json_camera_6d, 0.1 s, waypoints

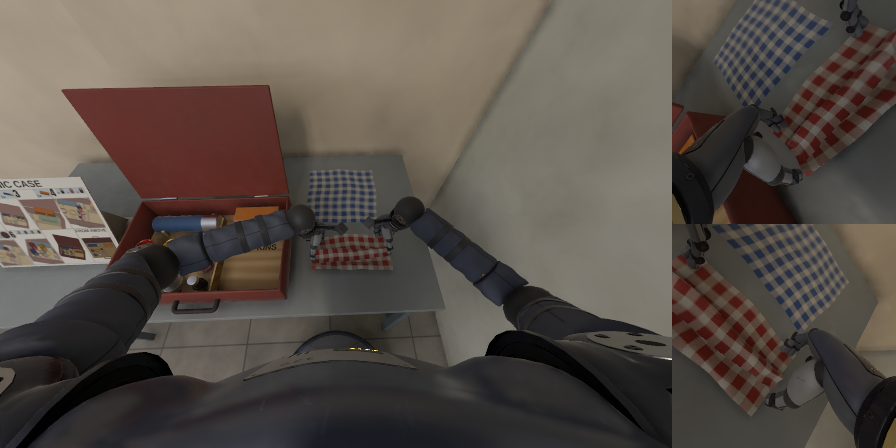R 163 60 761, 9 78 62, -23 -59 77, 73, tips 15 2 125, 23 90 125, 7 90 126, -10 40 66, -21 39 59. L -66 80 749, -6 78 62, -17 60 -78, 72, tips 15 -3 124, 24 -90 125, 6 -90 125, -10 -40 66, -21 -39 60. Base. Head -3 58. Camera 727, 0 -53 -85
{"right": {"position": [0.163, 0.060, 0.761], "rotation": [-0.969, 0.212, -0.124, -0.228, -0.591, 0.773], "gripper": 0.073, "thumb": [0.015, 0.002, 0.125], "index": [0.023, 0.090, 0.125], "middle": [0.007, 0.090, 0.126], "ring": [-0.010, 0.040, 0.066], "little": [-0.021, 0.039, 0.059]}, "left": {"position": [-0.066, 0.080, 0.749], "rotation": [0.984, 0.150, -0.094, -0.166, 0.604, -0.780], "gripper": 0.072, "thumb": [0.015, -0.003, 0.124], "index": [0.024, -0.090, 0.125], "middle": [0.006, -0.090, 0.125], "ring": [-0.010, -0.040, 0.066], "little": [-0.021, -0.039, 0.060]}, "base": [0.000, 0.000, 0.000], "head": [-0.053, 1.013]}

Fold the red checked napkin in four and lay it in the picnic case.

{"right": {"position": [0.163, 0.059, 0.762], "rotation": [-0.969, 0.211, -0.126, -0.231, -0.610, 0.758], "gripper": 0.056, "thumb": [0.015, 0.011, 0.125], "index": [0.023, 0.079, 0.125], "middle": [0.007, 0.080, 0.126], "ring": [-0.010, 0.040, 0.065], "little": [-0.021, 0.039, 0.058]}, "left": {"position": [-0.066, 0.079, 0.750], "rotation": [0.984, 0.149, -0.095, -0.168, 0.621, -0.765], "gripper": 0.055, "thumb": [0.015, -0.013, 0.124], "index": [0.024, -0.080, 0.125], "middle": [0.006, -0.080, 0.125], "ring": [-0.010, -0.041, 0.066], "little": [-0.021, -0.039, 0.060]}, "base": [0.000, 0.000, 0.001], "head": [-0.053, 1.011]}
